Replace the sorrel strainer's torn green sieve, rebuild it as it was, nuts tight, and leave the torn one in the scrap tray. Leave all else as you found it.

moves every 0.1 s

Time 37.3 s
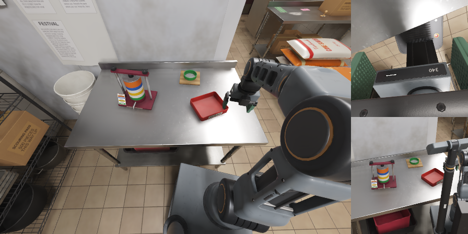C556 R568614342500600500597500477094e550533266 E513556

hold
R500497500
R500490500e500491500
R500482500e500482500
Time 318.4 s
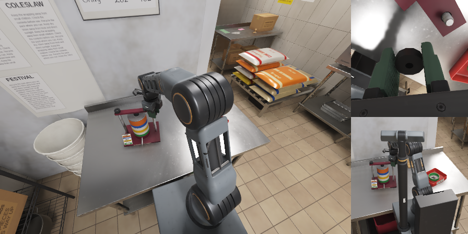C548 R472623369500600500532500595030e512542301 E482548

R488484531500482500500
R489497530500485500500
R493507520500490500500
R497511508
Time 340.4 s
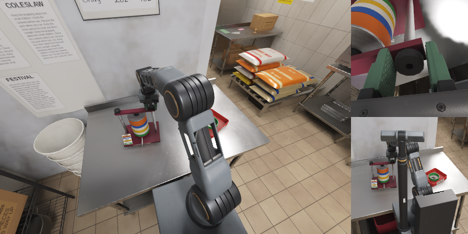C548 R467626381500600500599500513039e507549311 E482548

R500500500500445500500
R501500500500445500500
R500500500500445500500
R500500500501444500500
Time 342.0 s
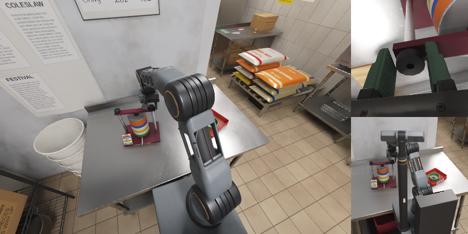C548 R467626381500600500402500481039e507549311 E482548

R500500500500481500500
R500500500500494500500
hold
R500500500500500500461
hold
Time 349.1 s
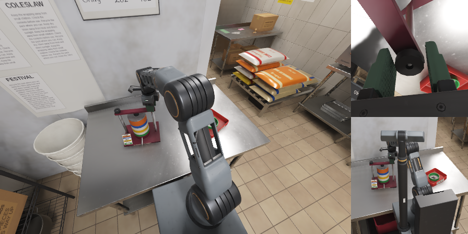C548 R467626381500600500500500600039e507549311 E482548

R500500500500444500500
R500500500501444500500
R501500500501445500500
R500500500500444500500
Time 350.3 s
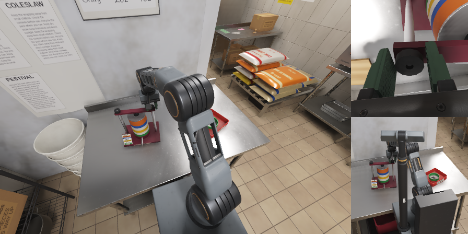C548 R467626381500600500404500471039e507549311 E482548

R500500500500501500461
hold
hold
hold
hold
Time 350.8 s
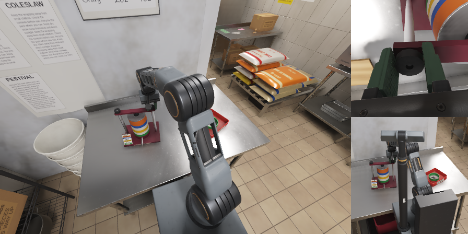C548 R467626381500600500404500471031e507549311 E482548

hold
R500500500500502500500
R500500500500512500500
R500500500500524500500
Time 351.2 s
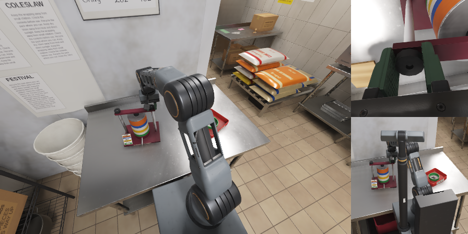C548 R467626381500600500401500483031e507549311 E482548

R500500500500538500500
R500500500500548500500
R501500500500552500500
R501500500500553500500
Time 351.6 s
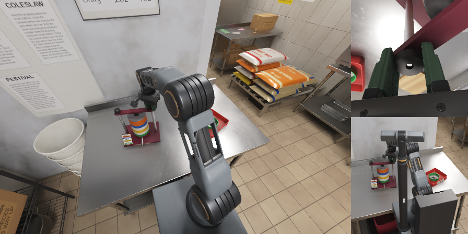C548 R467626381500600500414500551031e507549311 E482548

R501500500500553500500
R501500500499553500500
R501500500499554500500
R501500500499553500500
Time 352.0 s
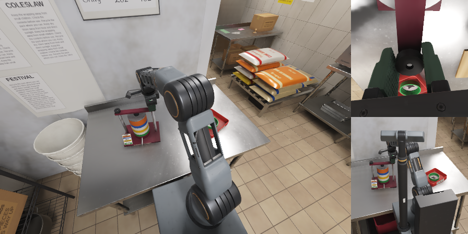C548 R467626381500600500476500597031e507549311 E482548

R501500500499553500500
R501500500499553500500
R501500500499553500500
R501500500499554500500
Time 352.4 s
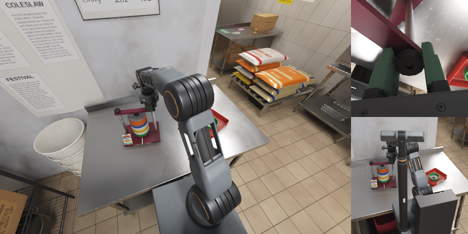C548 R467626381500600500552499585031e507549311 E482548

R501500500499553501500
R501500500499553501500
R501500500499554501500
R501500500499553501500
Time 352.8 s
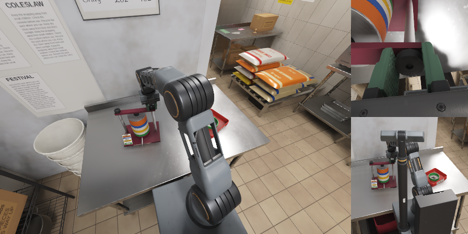C548 R467626381500600500597499523031e507549311 E482548

R501500500499553501500
R500500500499554501500
R500500500500553501500
R500500500500553501500
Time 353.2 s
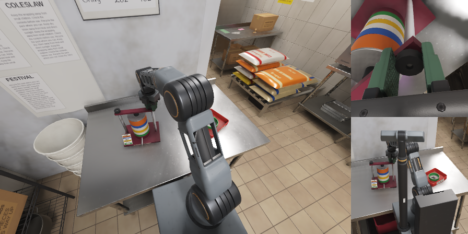C548 R467626381501600500585500447031e507549311 E482548

R500500500500554501500
R500500500500553500500
R500500500500543500500
R500500500500533500500
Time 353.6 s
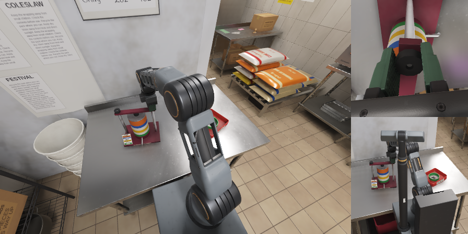C548 R467626381500600500534500406029e507549311 E482548

R500500500500520500500
hold
hold
R500500500500502500515
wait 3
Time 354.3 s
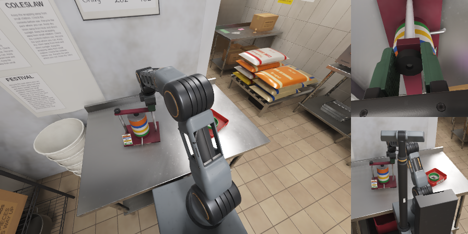C548 R467626381500600500523500403029e507549311 E482548

hold
hold
hold
hold
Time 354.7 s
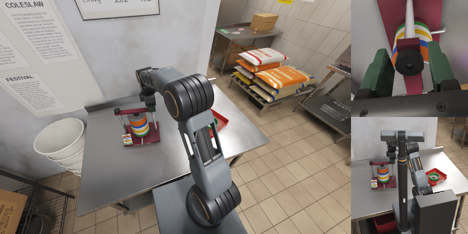C548 R467626381500600500522500402044e507549311 E482548

hold
hold
R500494500
R500487499
R501484497
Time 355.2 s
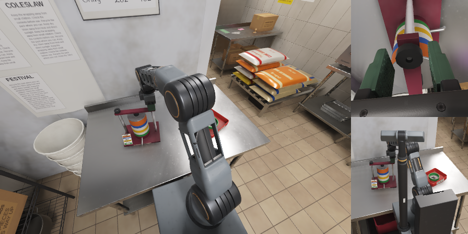C548 R467623380500600500522500402044e507548310 E482548

R502484492
R503486480
R505489468
R506492460
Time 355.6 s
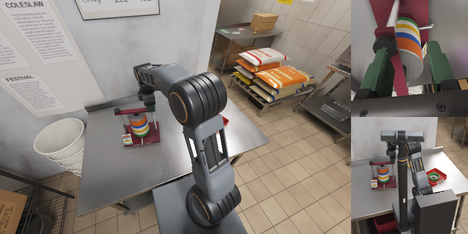C548 R469617370500600500522500402044e510544303 E482548

R507495460
R505497469
R503499480
R501500491
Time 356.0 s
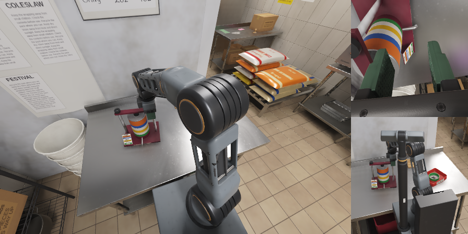C548 R470616359500600501522501402044e515539293 E482548

hold
hold
hold
hold
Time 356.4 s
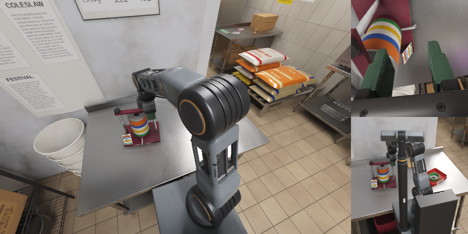C548 R470616358500600500522500402044e515539292 E482548

hold
hold
hold
hold
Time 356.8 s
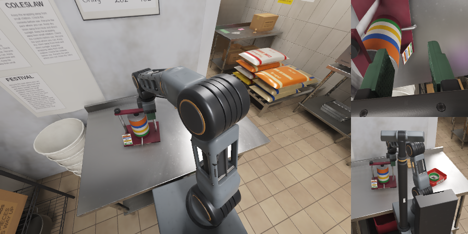C548 R470616358500600500522500402044e515539292 E482548

done
